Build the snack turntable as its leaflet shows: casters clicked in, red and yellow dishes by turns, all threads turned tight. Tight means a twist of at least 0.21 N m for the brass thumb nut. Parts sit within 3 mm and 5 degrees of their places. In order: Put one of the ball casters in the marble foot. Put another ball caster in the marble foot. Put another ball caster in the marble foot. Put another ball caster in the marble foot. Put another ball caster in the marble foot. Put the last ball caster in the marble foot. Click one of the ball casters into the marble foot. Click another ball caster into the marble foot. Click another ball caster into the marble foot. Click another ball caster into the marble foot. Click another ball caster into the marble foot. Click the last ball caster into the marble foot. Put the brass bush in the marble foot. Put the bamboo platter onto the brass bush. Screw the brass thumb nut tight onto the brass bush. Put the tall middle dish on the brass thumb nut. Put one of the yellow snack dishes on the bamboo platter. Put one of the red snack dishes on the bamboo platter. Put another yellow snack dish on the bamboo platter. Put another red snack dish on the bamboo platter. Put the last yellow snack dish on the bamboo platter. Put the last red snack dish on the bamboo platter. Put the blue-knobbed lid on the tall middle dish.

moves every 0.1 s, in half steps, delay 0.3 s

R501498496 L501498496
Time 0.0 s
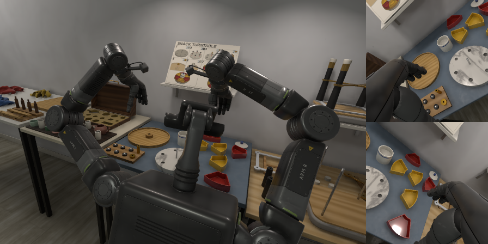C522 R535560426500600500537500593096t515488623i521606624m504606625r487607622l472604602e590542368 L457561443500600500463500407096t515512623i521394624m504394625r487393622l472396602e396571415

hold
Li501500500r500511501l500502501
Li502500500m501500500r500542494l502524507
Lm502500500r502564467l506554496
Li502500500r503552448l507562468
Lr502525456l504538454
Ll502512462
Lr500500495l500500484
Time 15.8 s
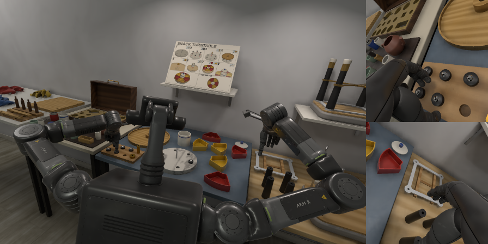C522 R600600440500600500556500583096t515488623i521606624m504606625r487607622l472604602e617587355 L419634482500600500540500408054t515488624i523419625m507419625r490460566l479461559e364592412

hold
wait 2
L498510500t500497500i501503500m500503500
L496524499t500495500i501505500m500505500
L496534499t500495500
L499530498t500496500i500505500m500505500
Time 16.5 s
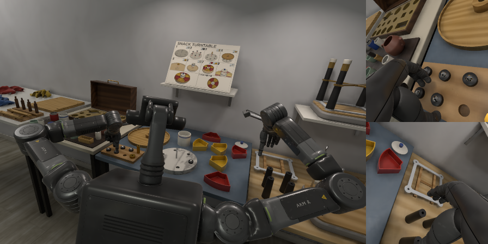C522 R600600440500600500556500583096t515488623i521606624m504606625r487607622l472604602e617587355 L419635482500600500540500408053t515487624i523419625m507419625r490460566l479461559e365593412

L499518498t500496500i500505500m500505500
Li500505500m500505500
Lt500496500i500505500m500505500
Lt500496500i500505500m500505500
Lt500496500i500505500m500505500
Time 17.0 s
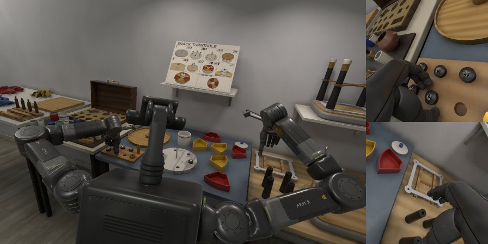C522 R600600440500600500556500583096t515488623i521606624m504606625r487607622l472604602e617587355 L419641482500600500540500408038t515481624i524427625m507427625r490460566l479461559e364595412

Lt500496500i500505500m500505500
Lt500496500i500505500m500505500
Lt500496500i500506500m500505500
Lt500496500i500506500m500505500
Lt500501500i500506500m500505500
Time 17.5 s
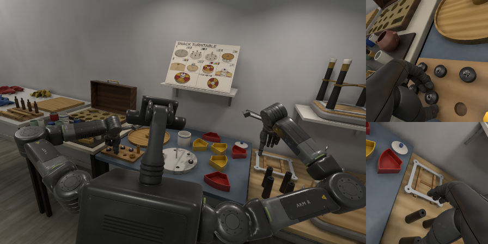C522 R600600440500600500556500583096t515488623i521606624m504606625r487607622l472604602e617587355 L419641482500600500540500408025t515475624i524435626m506435625r490460566l479461559e364595412

Lt500496499i499502499m500501499
Lt501488497i499504498m500503498r500500498l500500498
Lt502481495i498506497m499505497r500500497
Lt502482495i499507497m499507497l501500497
Li498509497m499508497r500500497
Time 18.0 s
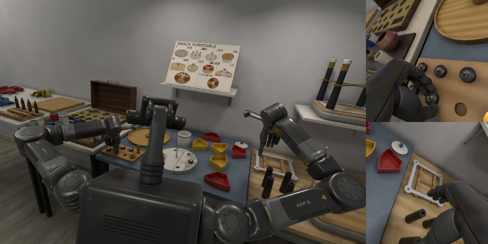C522 R600600440500600500556500583096t515488623i521606624m504606625r487607622l472604602e617587355 L419641482500600500540500408021t515474624i524439625m507438625r490460566l479461559e364595412

L500494498r500500497l501499498
L500472500t501484496l500500498
L502448500r500500497l500500498
L511434499500504500500
L525436498500508500500r500499497l500499498e515470514
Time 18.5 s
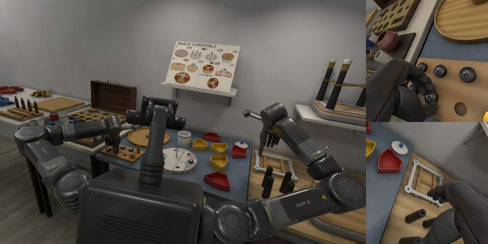C522 R599600440500600500556500583096t515488623i521606624m504606625r487607622l472604602e617587355 L419639482500600500540500408019t515472624i524438625m506438625r490460561l479460555e364594412

L558442500500512502500e536462530
L592448504502514500500e554460548
L618462505500518500500r500499498l500499498e571464561
L626476507500518500500e576468560
R499498498 L629490505500518500500e584472560
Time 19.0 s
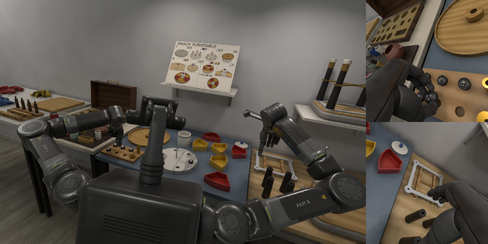C522 R599600440500600500556500583096t515488623i521606624m504606625r487607622l472604602e617587355 L429626483499600500533500406019t515472624i524438625m506438625r490459558l478459553e370587417

L627494505500518500500t500483495r500499499e587478555
L627498505500518500500e590484551
L627502505500518498500e594486546
L627508505500518498500
L627510505500518498500
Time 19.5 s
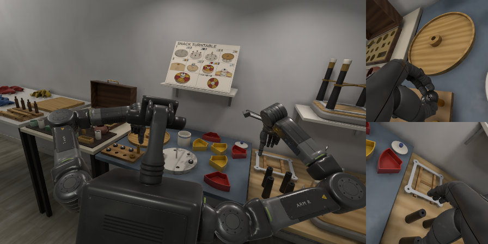C522 R600600440500600500556500583096t515488623i521606624m504606625r487607622l472604602e617587355 L459623485499600500519500402019t514472624i524438625m506438625r490458556l478459551e390581431

L627514505502518500500
L627514505502518499500e605502526
L625518504500518498500
L623518504500518498500
L616524504500518500500
